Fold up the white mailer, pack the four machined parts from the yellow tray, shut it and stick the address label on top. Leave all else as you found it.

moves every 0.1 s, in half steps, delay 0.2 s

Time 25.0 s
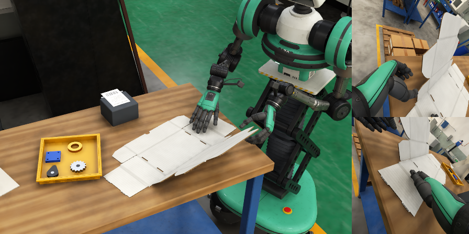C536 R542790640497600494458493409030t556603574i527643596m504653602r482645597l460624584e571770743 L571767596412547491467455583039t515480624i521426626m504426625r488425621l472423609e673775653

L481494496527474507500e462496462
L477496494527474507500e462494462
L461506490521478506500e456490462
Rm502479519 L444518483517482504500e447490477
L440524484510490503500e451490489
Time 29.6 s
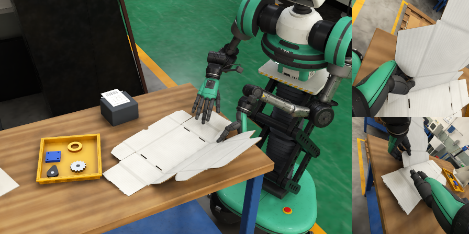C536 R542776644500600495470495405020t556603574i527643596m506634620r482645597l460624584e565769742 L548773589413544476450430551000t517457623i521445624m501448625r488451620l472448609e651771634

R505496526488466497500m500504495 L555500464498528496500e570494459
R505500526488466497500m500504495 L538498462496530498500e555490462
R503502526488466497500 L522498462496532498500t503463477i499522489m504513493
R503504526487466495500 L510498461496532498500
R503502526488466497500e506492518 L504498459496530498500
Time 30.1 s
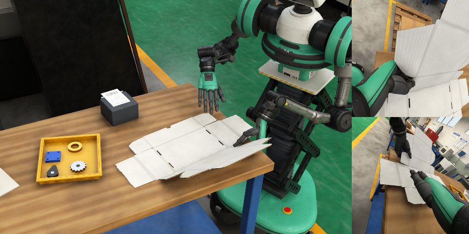C536 R544773651506599484502484401029t556603574i527643596m504651605r482645597l460624584e564764754 L563773582411545496463432563000t517457623i521445624m501448624r488451621l472448609e669771625

R503502526488466497500 L500498460496530498500
R505502526488466497500 L500498462496530498500t503464477m504514492r501503498
R503504526488466497500 L504498463496530498500
R502504524488466497500 L505498465496530500500
R502504524488466497500 L501498468496530500500t502464477i500523488m502513492r500501500
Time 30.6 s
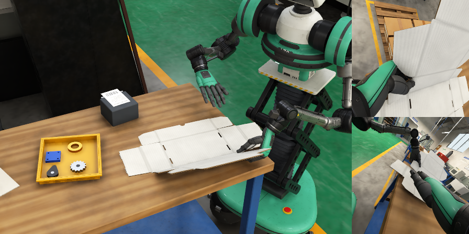C536 R545774657515596476533472410030t556603574i527643596m504653602r482645597l460624584e565762759 L564773572414547520482435574000t516456623i519444625m502448625r488452620l472448609e673766615

R503502526488466497500 L495498470496530500500
R503502526488466497500 L487498469496530500500
R502502520490470499500 L485498471496532500500m498512493
R501500510 L489498475496532500500
R502500504500496498500 L494498479494530501500
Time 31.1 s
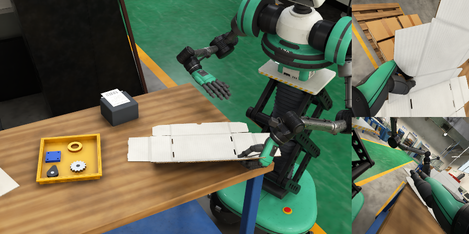C536 R546775664526592470558461429030t556603574i527643596m504653602r482645597l460624584e563761759 L564772564423548542504438578000t519457623i522445625m508448625r488452620l472448609e672761606

L494498480494530501500
R500500500500500500500 L488498481496530500500
L478498482496530502500t499464477r500502499
L474498484496530502500
L481498490496530502500
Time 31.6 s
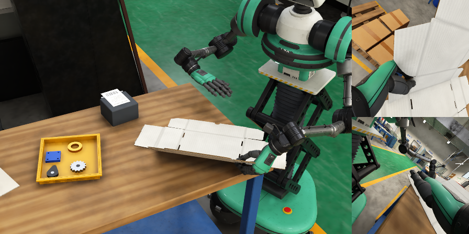C536 R547775665528591470563459434030t556603574i527643596m504653602r482645597l460624584e562760759 L561772559438550560527441576000t519457623i522445625m508448625r488452620l472448609e665754599

L487498493496530502500
L489498493494530503500
L491498495496526502500
L494498499498514502500
Lt498464478m497513492r500502499
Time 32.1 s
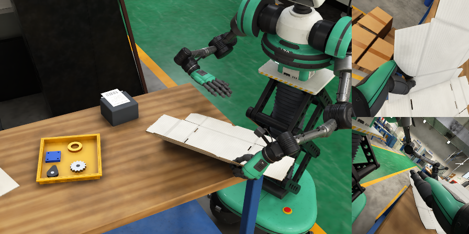C536 R547775665528591470563459434030t556603574i527643596m504653602r482645597l460624584e561760759 L557772556456551574549444568000t519457623i522445625m508448625r488453620l472448609e654746594

hold
hold
hold
Lr501503499
B499503497
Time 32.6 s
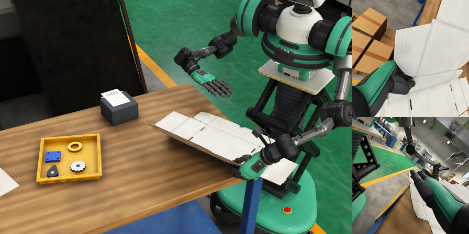C536 R547775665528591470563459434030t556603574i527643596m504653602r482645597l460624584e561760759 L557771556460552576553445565000t517457623i522444625m502449624r488453620l472448609e651744593

B498510489
B496519480
B494528472
B493536465
Lt498465478r500501499 B493542458
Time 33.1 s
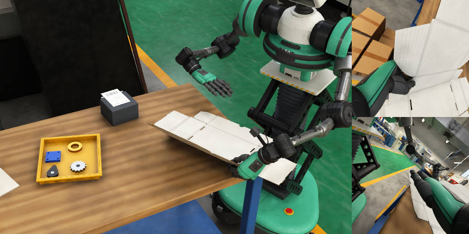C536 R549775666528591469561458432030t556603574i527643596m504653602r482645597l460624584e567760759 L555771557463552577555445563000t517457623i522444625m502449624r488454620l472448609e652744591

B492547452
B492551448
B492554445
B491554444
L502500498 B491554445
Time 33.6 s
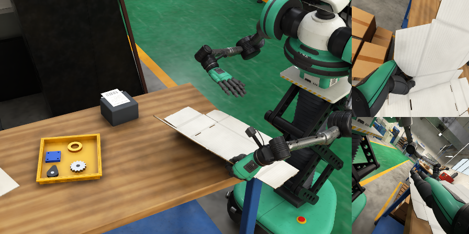C536 R565775668522591465549459423030t556603574i527643596m504653602r482645597l460624584e598760756 L554771558476552582565445553000t517457623i522444625m502449624r488454619l472448609e654744577

B492552447
Lt497465479i497524487m503513493r501502499 B492549450
B492544455
B493538462
Lm499511494 B495530469
